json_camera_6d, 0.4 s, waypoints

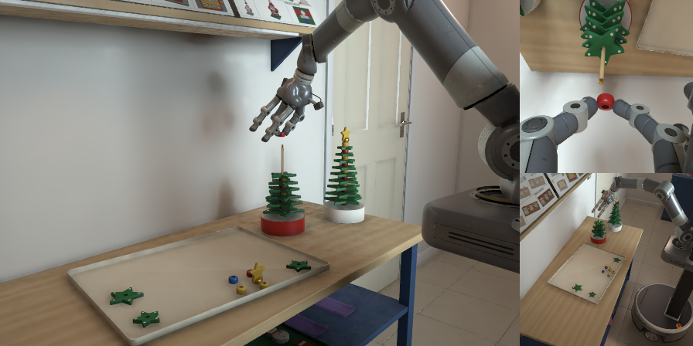R 72 -141 1411, -32 80 50, -71 15 -69, 18, tips 0 -23 176, 30 102 173, 0 18 178, -30 101 173. Base. Camera 482, -1 -98 -20
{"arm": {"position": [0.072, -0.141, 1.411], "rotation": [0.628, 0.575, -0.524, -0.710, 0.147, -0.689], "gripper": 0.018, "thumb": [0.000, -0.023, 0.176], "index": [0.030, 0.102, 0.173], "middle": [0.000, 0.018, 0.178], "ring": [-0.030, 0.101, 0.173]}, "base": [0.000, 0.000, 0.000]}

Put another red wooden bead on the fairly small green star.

{"arm": {"position": [0.076, -0.135, 1.419], "rotation": [0.627, 0.578, -0.522, -0.710, 0.148, -0.688], "gripper": 0.003, "thumb": [0.000, -0.018, 0.174], "index": [0.030, 0.102, 0.172], "middle": [0.000, 0.010, 0.175], "ring": [-0.030, 0.102, 0.173]}, "base": [0.000, 0.000, 0.000]}
